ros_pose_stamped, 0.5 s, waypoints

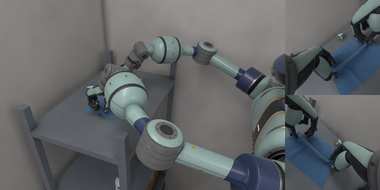R 705 -105 407, 0 2 -100, 98 22 0, 0, tips 16 45 122, 23 56 125, 4 53 124, -10 43 56. L 707 50 406, 0 -3 -100, -99 14 0, 28, tips 15 -26 124, 24 -69 125, 6 -68 125, -10 -40 66. Camera 284 659 911, 31 -79 -52, -93 -37 0
right_pose: {position: {x: 0.7049, y: -0.1053, z: 0.4069}, orientation: {x: -0.624, y: -0.782, z: -0.007, w: 0.007}}
right_gripper: {position: 0.0000}
right_thumb: {thumb_x: 0.0162, thumb_y: 0.0445, thumb_z: 0.1218}
right_index: {index_x: 0.0229, index_y: 0.0562, index_z: 0.1252}
right_middle: {middle_x: 0.0045, middle_y: 0.0532, middle_z: 0.1239}
right_ring: {ring_x: -0.0103, ring_y: 0.0433, ring_z: 0.0562}
left_pose: {position: {x: 0.7072, y: 0.0497, z: 0.4057}, orientation: {x: 0.656, y: -0.755, z: 0.010, w: 0.009}}
left_gripper: {position: 0.0277}
left_thumb: {thumb_x: 0.0149, thumb_y: -0.0256, thumb_z: 0.1242}
left_index: {index_x: 0.0237, index_y: -0.0686, index_z: 0.1250}
left_middle: {middle_x: 0.0062, middle_y: -0.0681, middle_z: 0.1250}
left_ring: {ring_x: -0.0103, ring_y: -0.0402, ring_z: 0.0659}

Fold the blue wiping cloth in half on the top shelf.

right_pose: {position: {x: 0.7047, y: -0.1057, z: 0.4071}, orientation: {x: -0.621, y: -0.784, z: -0.004, w: 0.006}}
right_thumb: {thumb_x: 0.0186, thumb_y: 0.0636, thumb_z: 0.1122}
right_index: {index_x: 0.0208, index_y: 0.0428, index_z: 0.1199}
right_middle: {middle_x: 0.0049, middle_y: 0.0428, middle_z: 0.1181}
right_ring: {ring_x: -0.0103, ring_y: 0.0434, ring_z: 0.0562}
left_pose: {position: {x: 0.7070, y: 0.0494, z: 0.3939}, orientation: {x: 0.656, y: -0.755, z: 0.006, w: 0.009}}
left_gripper: {position: 0.0303}
left_thumb: {thumb_x: 0.0148, thumb_y: -0.0238, thumb_z: 0.1246}
left_index: {index_x: 0.0239, index_y: -0.0690, index_z: 0.1256}
left_middle: {middle_x: 0.0062, middle_y: -0.0694, middle_z: 0.1255}
left_ring: {ring_x: -0.0103, ring_y: -0.0403, ring_z: 0.0657}
